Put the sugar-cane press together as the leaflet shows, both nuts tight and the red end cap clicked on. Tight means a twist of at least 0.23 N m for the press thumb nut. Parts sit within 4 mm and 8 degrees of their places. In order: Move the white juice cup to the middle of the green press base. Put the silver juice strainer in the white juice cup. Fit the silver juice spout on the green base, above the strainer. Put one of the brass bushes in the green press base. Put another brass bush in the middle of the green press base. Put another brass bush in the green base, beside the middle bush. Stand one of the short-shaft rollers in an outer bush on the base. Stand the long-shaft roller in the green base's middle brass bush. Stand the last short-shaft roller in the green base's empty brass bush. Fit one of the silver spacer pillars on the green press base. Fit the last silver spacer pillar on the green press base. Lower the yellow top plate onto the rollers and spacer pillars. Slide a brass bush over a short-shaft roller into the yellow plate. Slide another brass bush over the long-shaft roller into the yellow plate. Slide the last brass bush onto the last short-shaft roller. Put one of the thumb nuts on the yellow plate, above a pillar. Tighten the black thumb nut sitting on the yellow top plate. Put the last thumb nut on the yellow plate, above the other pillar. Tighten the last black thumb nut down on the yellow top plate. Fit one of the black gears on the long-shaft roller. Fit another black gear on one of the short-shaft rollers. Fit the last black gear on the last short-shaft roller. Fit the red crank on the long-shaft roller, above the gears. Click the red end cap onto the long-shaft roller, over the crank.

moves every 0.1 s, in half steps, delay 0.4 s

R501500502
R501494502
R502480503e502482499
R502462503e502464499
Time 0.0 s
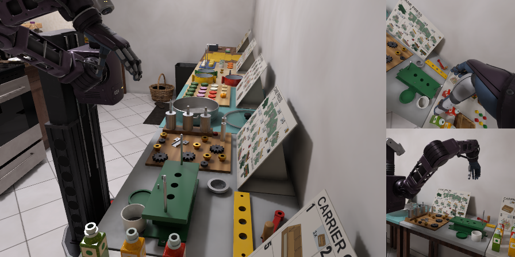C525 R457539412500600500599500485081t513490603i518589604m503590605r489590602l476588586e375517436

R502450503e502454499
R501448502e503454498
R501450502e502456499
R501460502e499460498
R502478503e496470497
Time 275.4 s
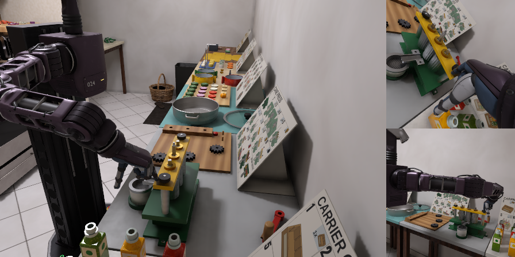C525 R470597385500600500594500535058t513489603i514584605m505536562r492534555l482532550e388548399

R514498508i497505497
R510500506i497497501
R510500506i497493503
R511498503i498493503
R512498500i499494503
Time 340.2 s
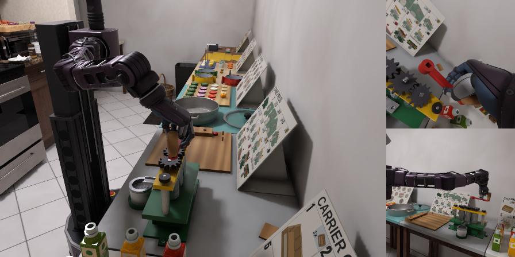C525 R490577400500600499599500487013t514527604i519553605m506552605r492536547l481535543e417547445

hold
hold
hold
hold
hold
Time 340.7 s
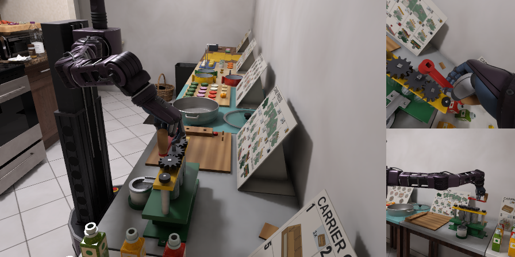C525 R487578402500600500599500485013t514527604i519553605m506552606r492536547l481535543e416547448

hold
hold
hold
R496506500
R494518497
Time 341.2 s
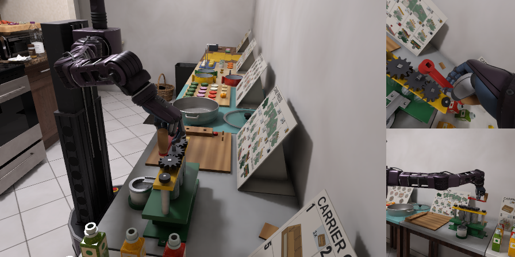C525 R487578402500600500599500485013t514527604i519553605m506552606r492536547l481535543e416546448

R495522498500502500500
R496520500
R499510503
hold
hold
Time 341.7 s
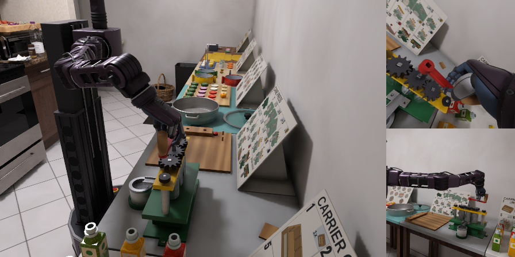C525 R487580402500600500599500485013t514527604i519553605m506552606r492536547l481535543e415547448

hold
hold
R499498503497498499500
R498498505492494498500
R499500507486490496500t501523490i499487495
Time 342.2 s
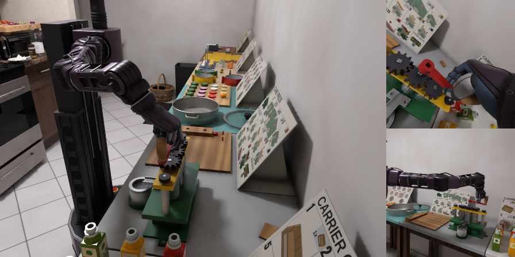C525 R487583402500600500599500484013t514527604i519553605m506552606r492536547l481535543e415548447

R499500507485490497500
R499502507489492497500
R500506504
R499508503
R499510503
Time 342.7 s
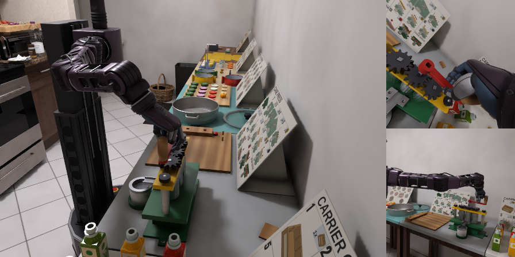C525 R487583402502600494599498489012t513527604i520552605m506552606r492536547l481535543e412548447

R497510504
R497508504
R500508504
R500510504498500501500
R499510503
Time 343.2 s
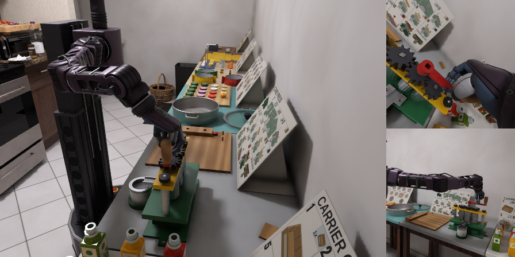C525 R487585402503600490600496492012t512527604i520552605m506553606r492536547l481535543e410549447

R499510503
R499510503t504523490i498489496m498488493
R499510503
R499510503
hold
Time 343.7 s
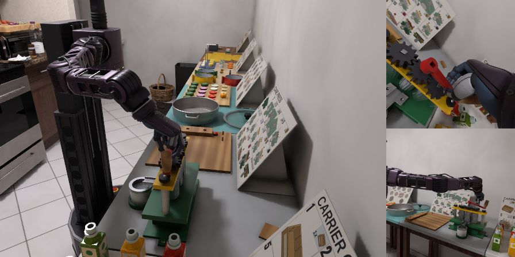C525 R487589402503599490600497492012t512527604i520552605m506553606r492536547l481535543e410550447

R501500502500500500500
Rt505523490i498488496m500488495
hold
hold
hold
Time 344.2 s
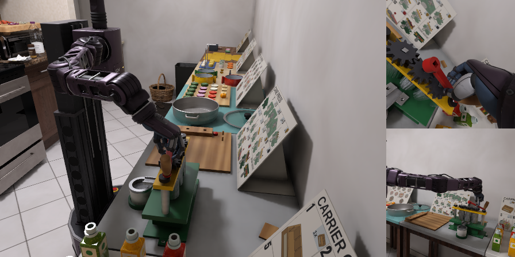C525 R487590402503599490600496492012t511528604i520552605m504553605r492536547l481535543e410550447

hold
R499498503
R501482502499498503500
R501464502
R502458503
R497464504
R497480504
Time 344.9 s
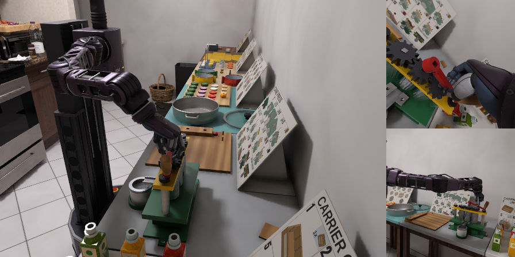C525 R487589402503599490600496492013t512528604i521552605m505553605r492536547l481535543e410550447

hold
hold
R499496503
hold
Rt504523490i497486495m500489495
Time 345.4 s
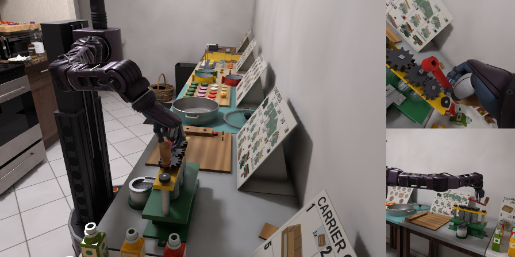C525 R487582402502599490600497493013t513527604i521552605m505553605r492536547l481535543e411548447

hold
hold
R499498507480504502500
R499500510463506503500
R497498511460506502500
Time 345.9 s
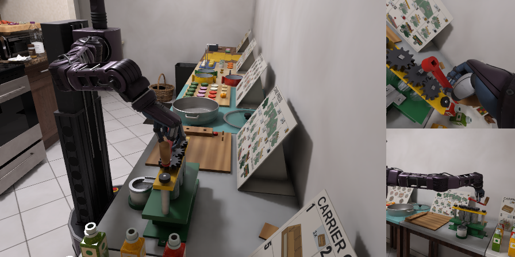C525 R487582402502599490600497493013t513527604i520552605m505553605r492536547l481535543e412548447

R499498510469504502500
R501498506482502501500
hold
hold
hold
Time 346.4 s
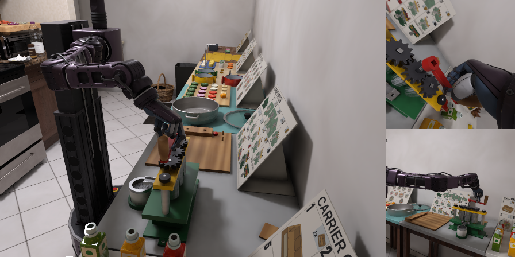C525 R487582402500596471599497490013t514527604i520553605m505552605r492536547l481535543e405548446

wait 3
R499500503
R497504504501498502500
R497508504501496502500
R497510504
R499510503500498500500
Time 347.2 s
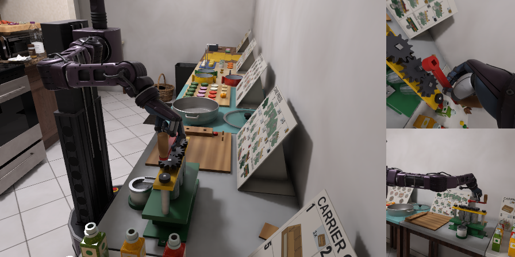C525 R487582402500593464599496489013t514527604i520553605m505552605r492536547l481535543e403548446

R499510503
R500510504
R500510504
R497508504
R497508504
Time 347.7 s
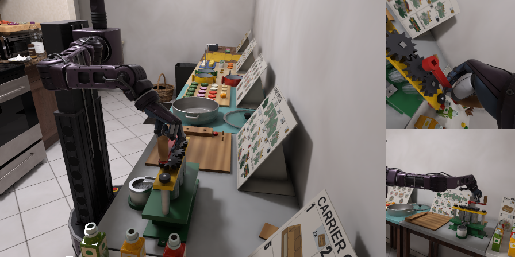C525 R487585402500593464600497491013t514527604i520553605m505552605r492536547l481535543e403548446

R499510503t502523490
R499510503
R499510503
R500510504
R500510504
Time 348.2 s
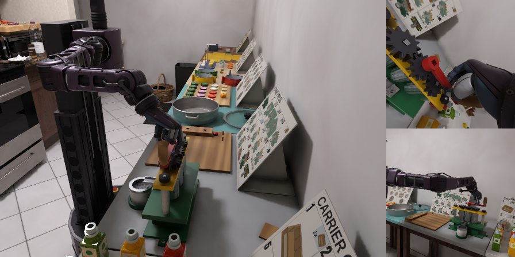C525 R487587403500593464600497491013t514527604i520553605m505552605r492536547l481535543e403549446

Rt503522491i498485494m500492497
hold
hold
Rt502518493i497488495m499493497
R499500503t501507498i499495499m500497499
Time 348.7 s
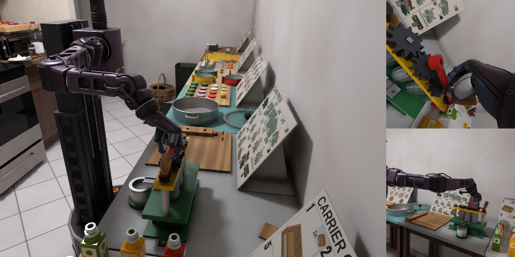C525 R487590403500593464600497491011t513528603i520553605m505551605r492536547l481535543e403549446

Rt500499500i500501500m500501500
Rt500497500i500503500m500503500
Rt500495500i500504500m500505500
Rt500493500i499505499m500508500r500499503l500500501
Rt500495501i499503500m500506501l501498504
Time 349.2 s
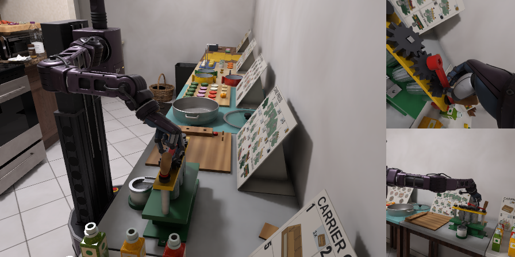C525 R487591403500593464600497491012t513528603i521553605m505551605r492536547l481535543e403549446

Rr500497504l500499503
Rr500499505l501499505
Rl500499503
Rm500499500l501499503
Rr500500502
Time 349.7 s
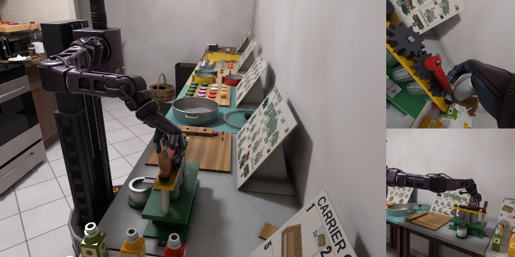C525 R487591403500593464600497491025t513521604i520559605m505559605r492535549l482534544e403549446

R501498502l500500501
Rl500500501
hold
hold
R499494498528500500500
R499488494555500499500
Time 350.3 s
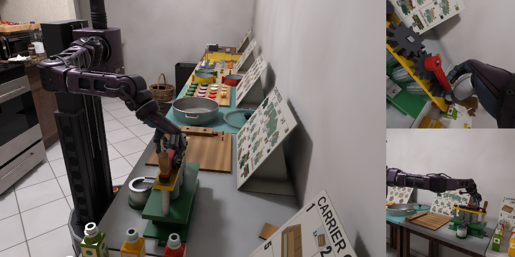C525 R487591403500593464600497491027t512520605i520559606m505559605r492534555l482533549e403549446

R502484495563498497500
R502480499540498498500
R501476506t500505500i500494500m500495500
R500474516
R501476527t500505500i500494500m500495500
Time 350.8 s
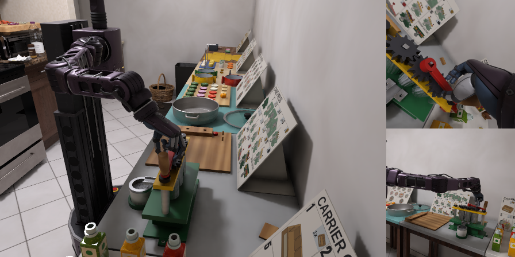C525 R487589402500600494600499491027t512520605i520559606m505559605r492534555l482533550e413550447

R505484541t500504500i500495500m500495500
R509494552t500502499i500498499m500498499
R508500555t501510497i499494498m500495498r500500499l500500499
R506504552t500504499i500497499m500498499r499500500l500501500
R505504536t501512496i499493498m500494498r500500498l500500499
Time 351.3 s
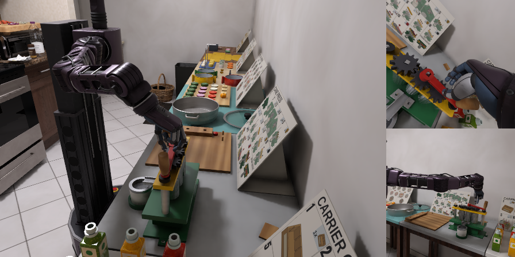C525 R488584406500600500600500492016t513525605i520553606m505553605r492534555l482533550e414549447

R503504521t502517493i499491497m500491496r500500497l501500498
Rt502519491i498490496m500490495l501500498
Rt499491504i501505502m500505503r500500502l500500501
Rr500500502
Rm500506503
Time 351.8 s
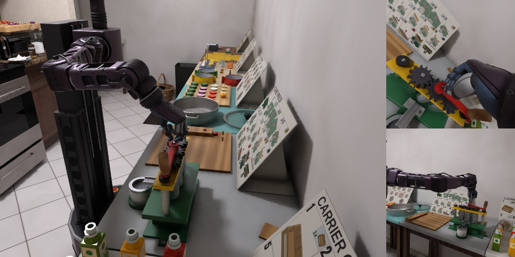C525 R489585417500600500600500491000t513538601i519545603m505545603r492534554l482533549e407549446

Rr500500501
R501504502
R501508502
R499512503
R499510503
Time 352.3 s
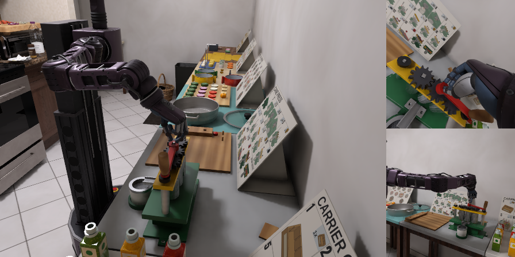C525 R489585418500600500600500492008t512530605i520550605m505550605r492533555l482533550e407549446

R499510503
R499512503
R499512503
R499514503
hold
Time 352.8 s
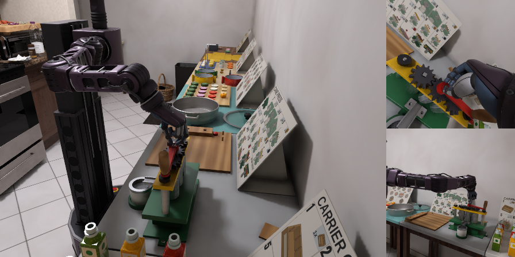C525 R489588418500600500600500492009t512529605i520550605m505550605r492533555l482533550e407549446

R502500499t500498500
hold
Rt501498500
hold
hold
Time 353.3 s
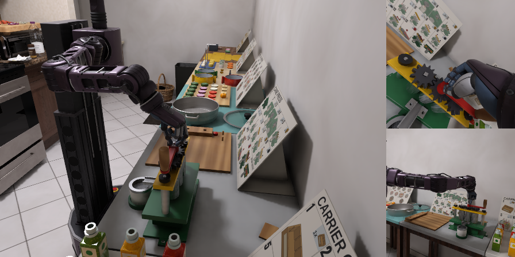C525 R489588418501600500600499492008t512530604i520551606m505550605r492533555l482533550e406550446

Ri499500500
R500500504t500492500i499507500m500506500
R500484504t500483500i500515499m500514500
R502470512500498500500t501481500i500516499
R514474541500494500500t500491500i500508500
R526494575500488500500t500499500
R536510604500480500500t500503500
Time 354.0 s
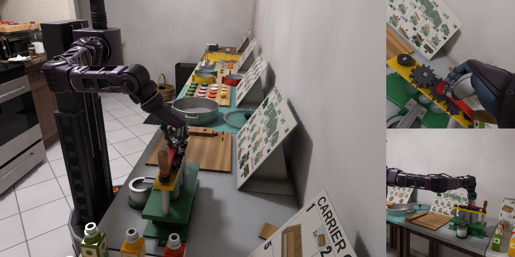C525 R489588418500600500600500492016t513525604i519553605m505553605r492533555l482533550e407550446

R543522621500474500500
R546530626500470500500
R546534626500466500500
R543536625500462500500
R543536625502458499500e555520512
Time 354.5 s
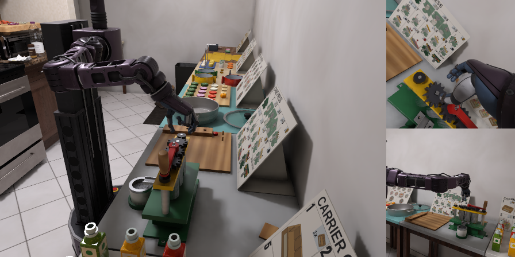C525 R496586437500600500600500505038t513514604i519564605m505564605r492533555l482533550e408550447

R542538623503456501500e563522517
R544540622500456500500e568528523
R544544622500454500500e575534531
R543544621500454500500e576532537
R542546619502456499500e578532545
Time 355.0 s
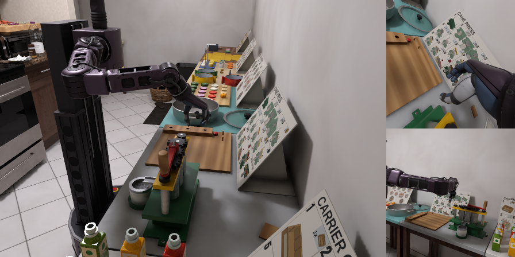C525 R508596470500600500592500539037t513514604i519564605m505564605r492533555l482533550e422556450

R542548619502458499500
R540550620500460500500
R539552618499462498500
R540558615499466498500
R537564610499470498500
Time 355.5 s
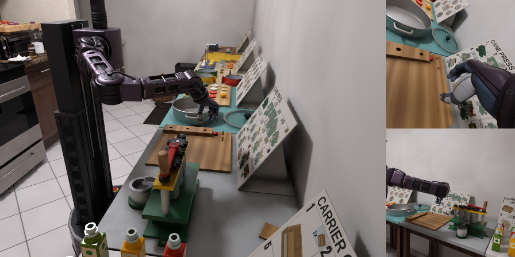C525 R519608501499600500569500572037t513514604i519564605m505564605r492533555l482533550e442564461

R531566595500476500500
R523562574501482497500
R514552545501488497500
R506538522499494498500
R502520508
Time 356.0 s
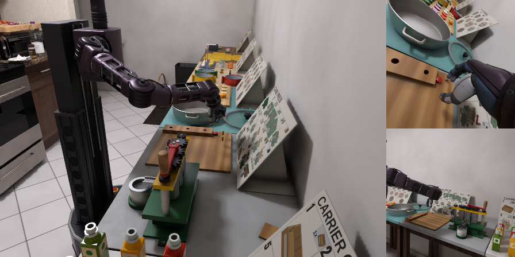C525 R528622528499600500546500589037t513514604i519564605m505564605r492533555l482533550e458572478

hold
hold
hold
hold
hold
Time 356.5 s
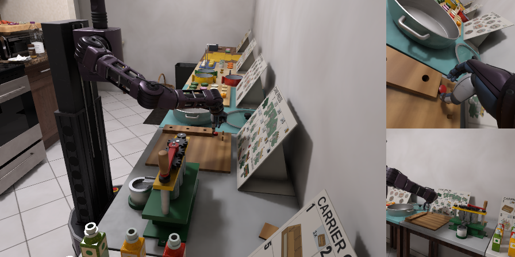C525 R531633536500600500539500592037t513514604i519564605m505564605r492533555l482533550e463578491

hold
R498498501
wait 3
R498508501
R497518499
R498522501
R500520500
R498516501
R498510501t500505500i501494500m500494500
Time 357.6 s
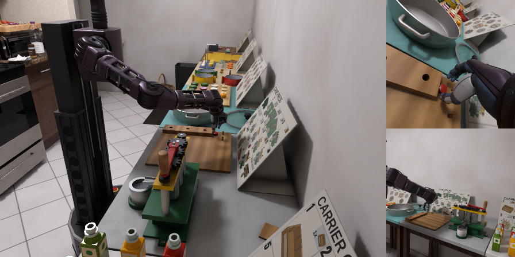C525 R531634536500600500540500592037t513514604i519564605m505564605r492533555l482533550e463579491

R499506503t500512500i501488500m500488500
Ri500488500m500488500e504496500
Rt500511500i500494500m500494500
R498498501t500498500i500495500m500499500
Rt500505498i499497499m500496498
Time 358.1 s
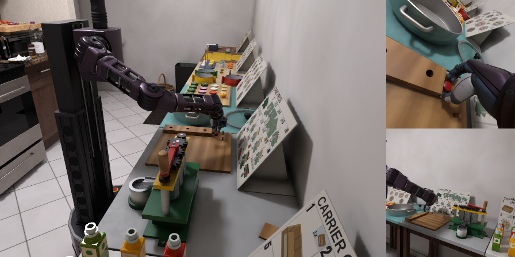C525 R531638535500600500539500592027t513519604i520559605m506559606r492533555l482533550e463581493

Rt501511496i499494498m499492497r500500498l500500498
Rt501516495i499495498m499492497l501500498
Rt501512497m500495498r500500497
Rt501512497i499494499m500494498l501501498
Ri499494498r500500498
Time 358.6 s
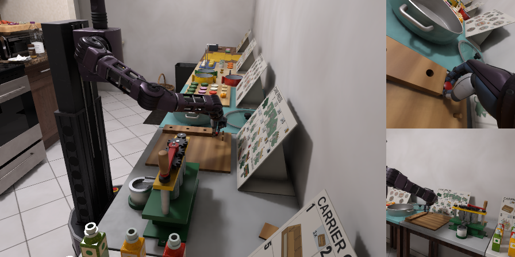C525 R531638535500600500540500592016t513524604i520552605m505553605r492533555l482533549e463580493

R498496501t500512497r500500498l500500498
R497476499
R496450493500502500500r500500498l500500498
R487424468500506500500
R477410439500512500500r500500498l500501498
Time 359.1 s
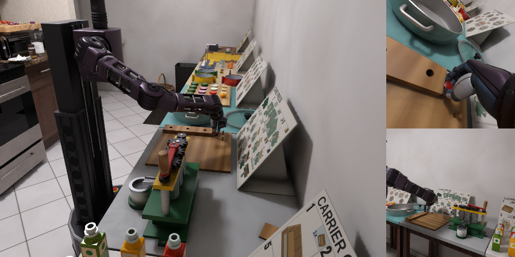C525 R531638535500600500540500592015t513524604i520552605m505552605r492533552l483534547e463580493

R467412417500516500500t501513496m500493497r500501498
R462418404500518500500t501515495i499494498m500492497e447456415
R459428395501520502500t501517495i498493498l500501499e440454419
R458436393501522502500t501517494m499491496r499501499
R459440390501524502500i498492497
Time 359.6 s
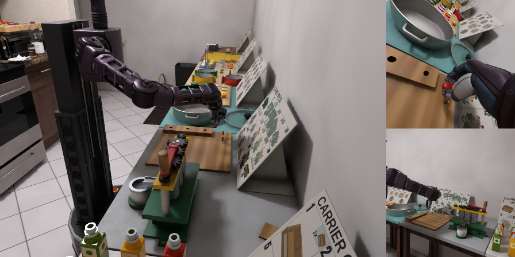C525 R527620524501600500546500589015t513524604i520551605m505552605r492533549l482534544e457572478

R457442387500526500500
R457446387500526500500
R457450387501526502500r500501499
R457452387499528503500
R456454385498528501500t500511497i500495499m501494498
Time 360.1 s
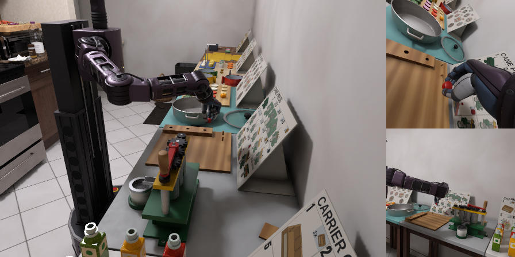C525 R518605498500600500562500579014t513525604i519552605m504552605r491535547l482535543e444564462

R456456385500526500500t500512497r500501500
R456460385500526500500t500511497
R456462382498524501500e458474487
R456462382498522501500e467474491
R456466382498522501500
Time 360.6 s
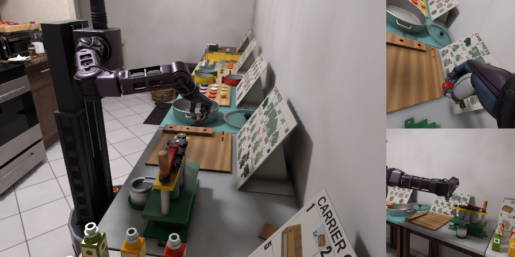C525 R507592467500600500579500561015t513525604i520552605m505552605r491536547l482535543e426557451

R457470384498520501500t501514496i498494498m499492497
R461476394500514500500t501515495i498493497m499491496
R466484411500510500500t501517494i498492497
R476498438498506501500e515486503
R486504462497504502500
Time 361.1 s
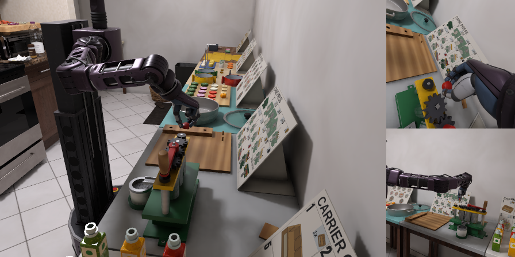C525 R495582433500600500591500542015t513524604i520552605m505553606r491536547l482535543e416550448

R493502483
Rt500511497i499495499m500494498
hold
R500500504
Rm500493497
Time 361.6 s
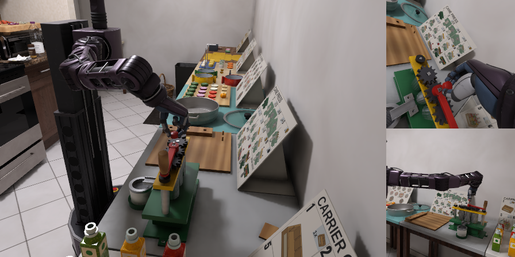C525 R489581417500600500593500537014t513525604i520551605m505552605r491536547l482535543e419548448

hold
hold
hold
hold
R500498504
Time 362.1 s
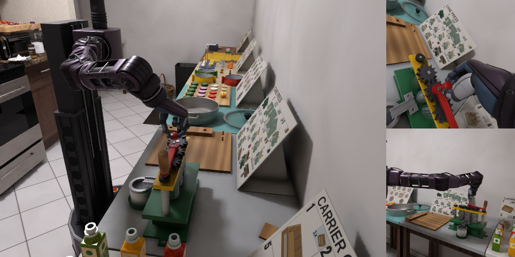C525 R489581417500600500593500537015t513524604i519552605m505552606r491536547l482535543e419548448

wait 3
R497502504
R498506505
R497508506
R497510506
R497510506
R498510505
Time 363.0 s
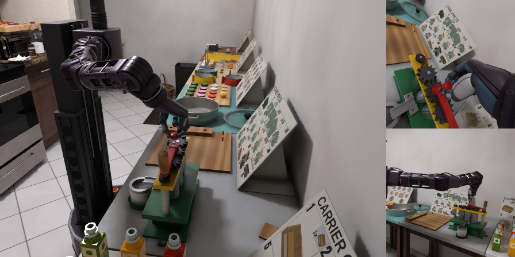C525 R489582417499600500593500537015t513524604i519552605m505552605r491536547l482535543e419548448

R500510504
R500510504
R499510503
R499508503
hold
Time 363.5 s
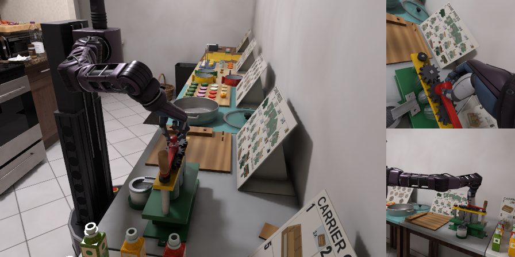C525 R489585418499600500593501537015t513524604i519552605m505552605r491536547l482535543e417549448

hold
hold
Rt500519494i499492497m500491496
Rt501523491i499489496m500488495
R499500503t501524491
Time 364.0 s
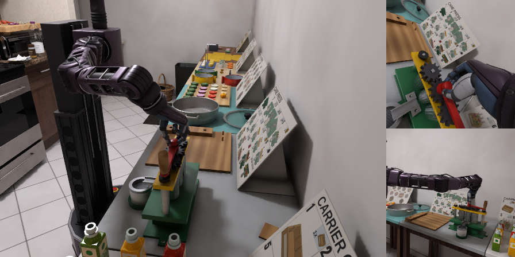C525 R489587418500600500593500537015t513524604i519551605m505552605r491536547l482535543e417550448

R499506503t502524491i498489496m499487494
R499510503
R499510503t503526490i498489496m499486494
R499514503t504529488i498487495m500485493
R498518501t505532485i498486494m499484492
R498522501t505533484i497486494m498483492
